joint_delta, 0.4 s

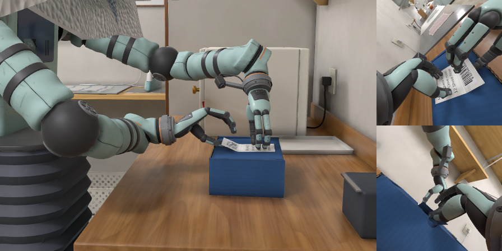R joints 50 24 -80 100 -19 -101 130, 508 2 99, 86 5 -50, 50 4 87, 24, tips 13 20 105, 18 57 105, 3 56 105. L joints 65 21 -43 61 99 -77 -16, 573 -3 88, 1 -3 -100, -25 97 -3, 36, tips 14 -15 105, 18 -64 105, 4 -64 105. Torso joints 298. Base. Camera 546 -1027 298, -12 98 -17, 99 12 0

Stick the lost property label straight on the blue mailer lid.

R466506498554485467482499t499502499i500500500m500500500 L494499502497498507491499t499500500i500501500m500500500 B500500500
